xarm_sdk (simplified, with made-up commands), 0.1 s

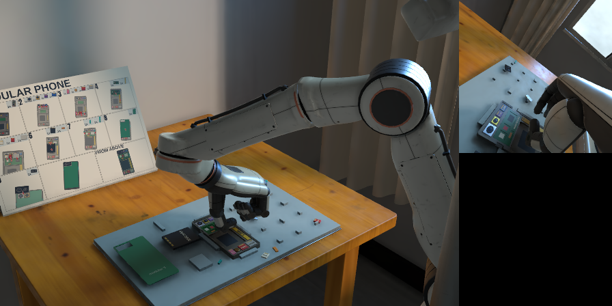R 488 231 784, 2 -11 -99, 24 -96 11, 3, tips 24 49 155, 25 85 157, 9 61 105, -14 57 94, -30 56 85. Camera -494 671 1511, 82 -35 -45, -39 -92 0
arm.set_servo_cartesian([487.7, 231.2, 784.1, 173.5, 0.2, 14.0])
arm.set_gripper_position(16)
arm.move_thumb(24.0, 49.3, 154.8)
arm.move_index(25.2, 84.9, 157.1)
arm.move_middle(8.5, 61.3, 104.7)
arm.move_ring(-14.2, 57.2, 93.8)
arm.move_little(-30.1, 55.6, 84.8)

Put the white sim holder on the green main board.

arm.set_servo_cartesian([478.4, 228.8, 794.4, 178.4, 0.3, 14.1])
arm.set_gripper_position(14)
arm.move_thumb(23.9, 49.4, 154.8)
arm.move_index(25.6, 84.4, 156.8)
arm.move_middle(8.8, 61.5, 104.6)
arm.move_ring(-14.3, 57.3, 93.6)
arm.move_little(-29.7, 55.9, 84.3)
